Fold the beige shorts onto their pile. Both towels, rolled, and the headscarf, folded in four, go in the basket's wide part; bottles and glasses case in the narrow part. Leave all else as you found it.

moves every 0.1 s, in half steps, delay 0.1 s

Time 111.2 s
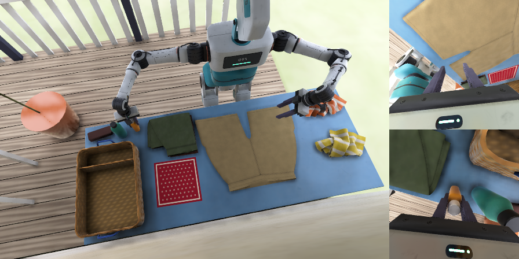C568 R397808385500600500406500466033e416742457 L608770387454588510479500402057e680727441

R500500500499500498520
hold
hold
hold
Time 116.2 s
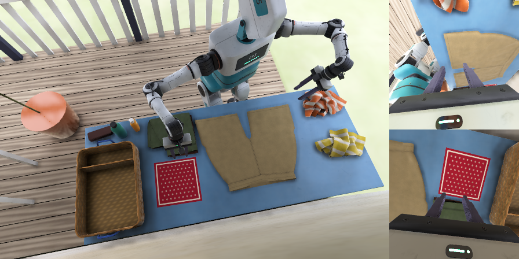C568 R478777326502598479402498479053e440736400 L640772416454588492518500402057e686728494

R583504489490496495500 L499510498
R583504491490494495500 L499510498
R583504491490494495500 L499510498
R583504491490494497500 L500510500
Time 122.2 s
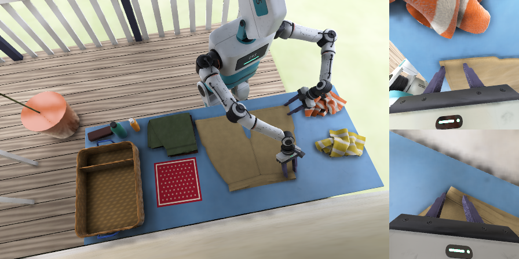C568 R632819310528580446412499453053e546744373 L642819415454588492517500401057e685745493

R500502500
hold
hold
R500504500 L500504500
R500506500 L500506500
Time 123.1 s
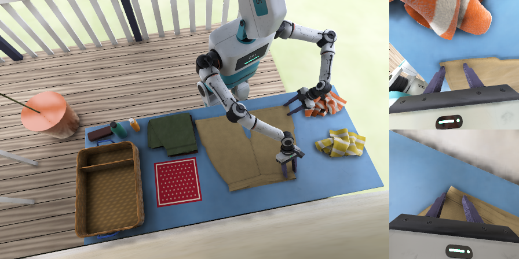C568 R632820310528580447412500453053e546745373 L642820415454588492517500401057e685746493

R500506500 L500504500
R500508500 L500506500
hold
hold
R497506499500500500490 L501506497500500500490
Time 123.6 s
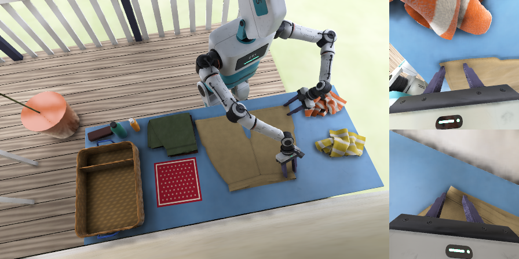C568 R632820310528580446412500453053e546745374 L642820415454588492517500401057e685746493

R497506497500500500490 L502506495500500500490
R497508497500500500490 L501506496500500500490
hold
R498506501503500501495 L501506497500500500490
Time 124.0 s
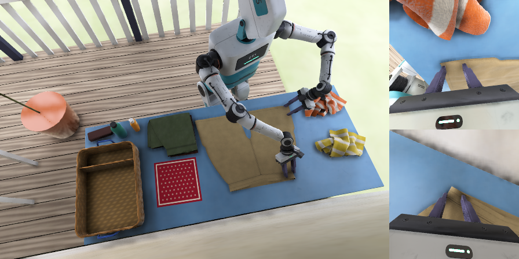C568 R631820309528579446412500453044e546745373 L642820414454588492517500401048e685746492

hold
hold
hold
hold
R499508498500500500490 L499506498499500498490
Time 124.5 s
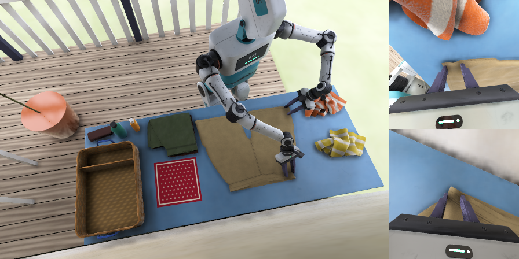C568 R631820309528580446412499453040e546745373 L642820414454588492517500401042e685746492

R497508499500500500490 L501506496499500498490
R497506499502500499495 L501506496500500500493
L501506497
hold
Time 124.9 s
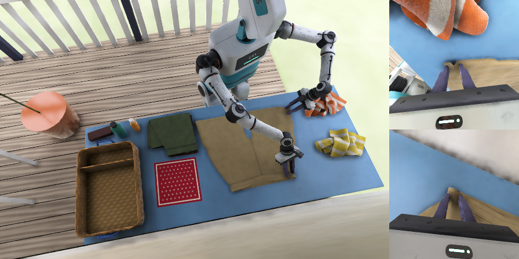C568 R631820309529580447412500453030e545745373 L642820413454588492517500402033e685746491

hold
hold
hold
R497508499500502500490 L501506497500500500490
R495508498500502500490 L501506496500500500490
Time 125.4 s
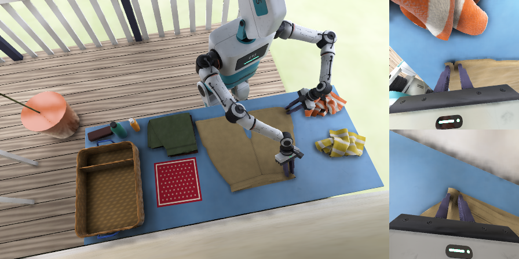C568 R631820309529579446412500453016e545745373 L642820413454588491517499402017e685746491

R497508497501500502496 L501506497502500499495
R497508497
hold
hold
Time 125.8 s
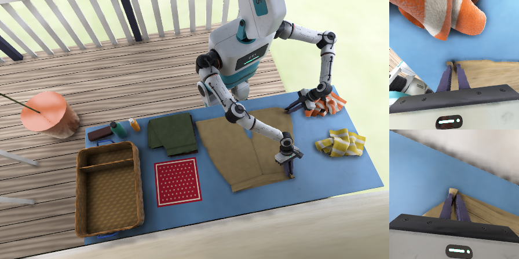C568 R630820309528580447412500453013e545745373 L642820412454588492517500402013e684746491

hold
hold
R497508497500500500493 L502506499500500500494
R494508496500500500493 L501506497500500500494
R494508496501502502493 L501506497
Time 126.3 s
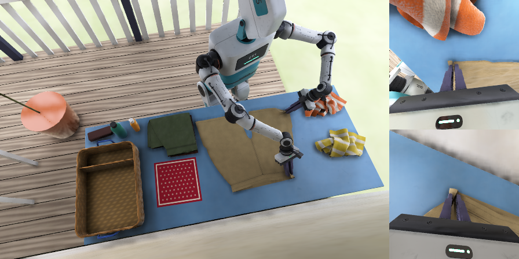C568 R630820309529579447412500452012e544745372 L642820412454588491517499402006e684746490

R494508496501502502494
hold
hold
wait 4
R492494494 L494486502
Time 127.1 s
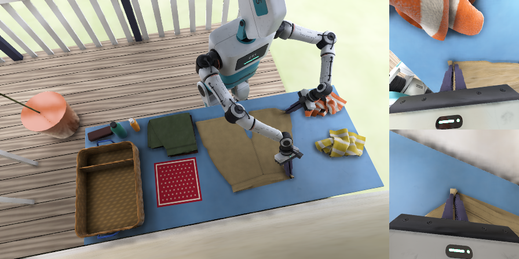C568 R630820309529580447412500453006e544744372 L642820411454588491517499402006e684746490

R488482496 L487464500504502499500
R487472494501502502490 L482452498
R487468494 L481450500e502474493
R490470495 L485452499
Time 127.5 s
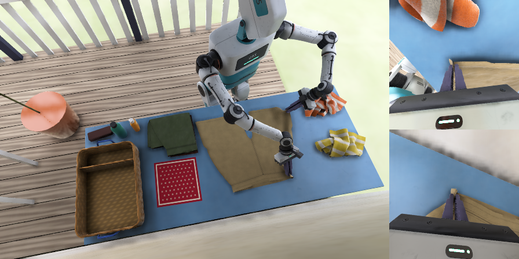C568 R628816309528580447412500453006e542741370 L639813411454588492517500401006e685743489

R490472495 L487456498502500499500
R490474495 L487458498
R492474494499502498500 L487458500
R492474494 L487456498499500498500
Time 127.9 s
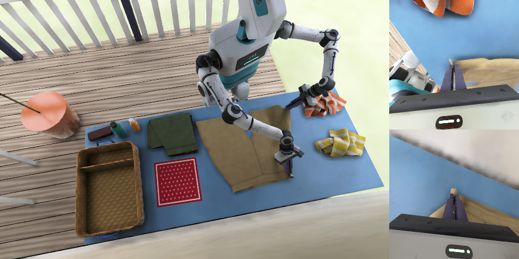C568 R626810309528580447411500453005e539738369 L637803410455589493517501401006e685739488

R492476494 L487456498
R492474494 L487456498502500499500
R492474494 L485458499502500499500
R488474496499502498500 L480458498
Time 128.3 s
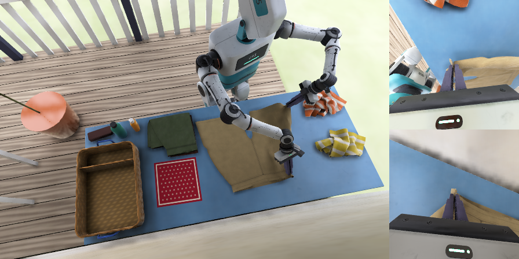C568 R625805308528580447411501454005e536735368 L634793410456589493517501401006e685735486

R484474495e488494496 L473458496501500497500e496472482
R483474493499502498500e481478494 L469456496
R483476493499502496500 L469456496501500497500
R483474493 L469458496501500496500
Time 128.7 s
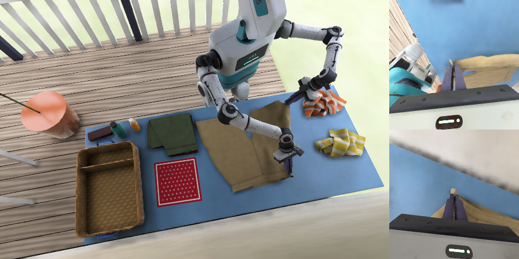C568 R622800308528580447411502455005e532731366 L628783409457590493517500402006e684729483

R483476493499502498500 L469458496
R483474493499504498500 L469456496501502497500
R484474495 L469458496501502497500
R481478494497504497500 L464464493501500496500
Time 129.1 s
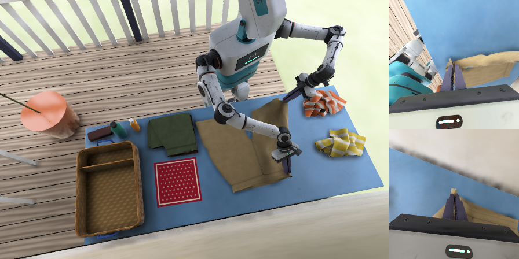C568 R618795307529580447410503456005e528728365 L621774408460591493517500401006e681724477

R477482493 L460470495502500495500
R477484493499502498500 L458474495502500495500
R478484493501502497500 L459474493501500496500
R478482493499502496500 L459474493501500496500
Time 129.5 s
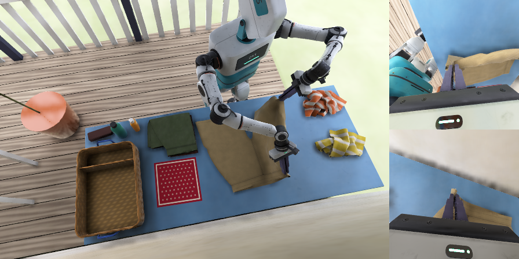C568 R614792307529579446409505458005e522726364 L612768406464593494517501401006e678719470

R478482493499502496500 L458472493501500496500
R477484493499504498500 L458472495502500495500e473466469
R477484495 L458474495502500495500
R479484494499502498500 L458474493501500496500
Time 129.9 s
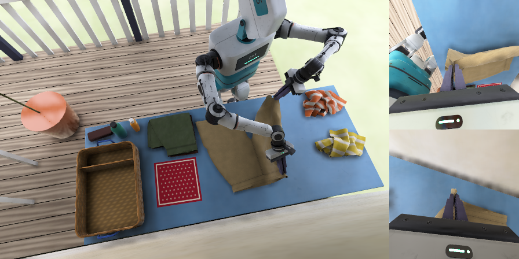C568 R609789306530578445409506459005e517725363 L603762405468595495517501402006e672713463

R478484493499502496500 L458474493501500496500
R477488493 L458480493501500496500
R475492494499502498500 L456488494501502496500
R475494494499502498500 L453492493501502496500
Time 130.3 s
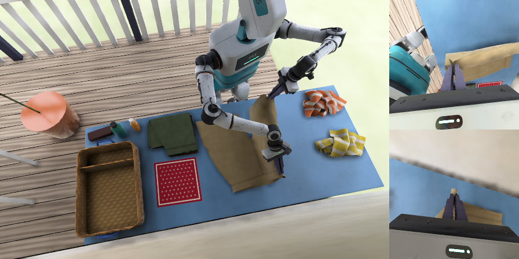C568 R604786305531577445409508460005e511724362 L594757403472596495517500402006e665708456

R475494494497502499500 L453492493501500496500
R475494494497502499500 L453490493501500496500e459476474
R475494494497502499500 L453490493501500496500e457476474
R475494494 L452492491501500496500e457480474
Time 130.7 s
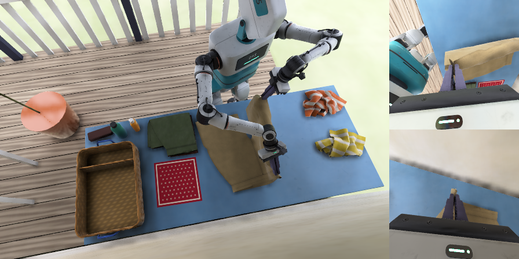C568 R599785304531577444408508461005e505724362 L584755401476597496517500401006e656703450

R477494493499500496500 L452490491501500497500
R477496493 L453490493503500497500
R477496495497502499500e480492503 L456492494501500496500
R485496494497502499500 L472496497
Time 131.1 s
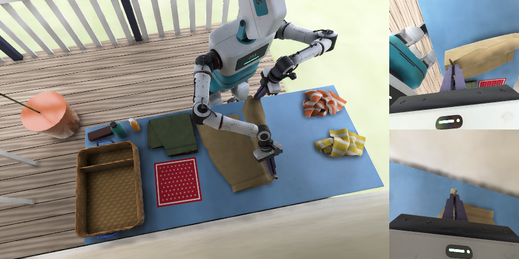C568 R593784303532576443408510461005e500723363 L573753399479598497517501401006e646700444

L492498501500500500500
L500498500
hold
hold
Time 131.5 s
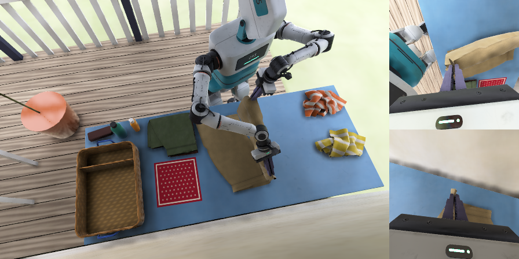C568 R592783303532575443408510461005e499723363 L571753399481598497517500402006e645700444

hold
hold
hold
hold
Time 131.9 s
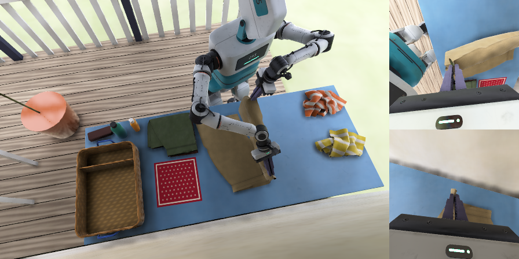C568 R592783303532575443408510461005e499723363 L571753399480598497517500402006e645700444

hold
hold
hold
hold
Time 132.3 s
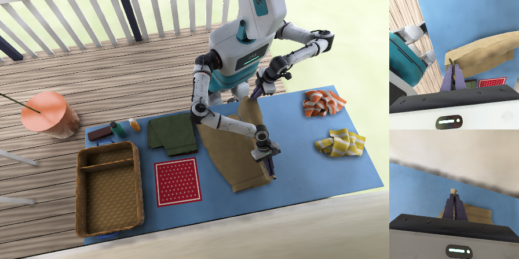C568 R592783303532575443408510461005e499723363 L571753399480598497517500402006e645700444

hold
hold
hold
hold
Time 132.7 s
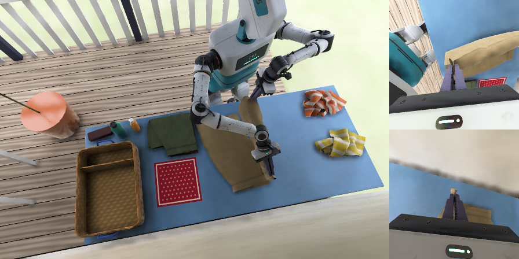C568 R592783303532575443408510461005e499723363 L571753399480598497517500402006e645700444

R501500497 L503498501
B500500498
R504500499500500500500 L503500501 B500500496
R506500498 L503500501 B500500495
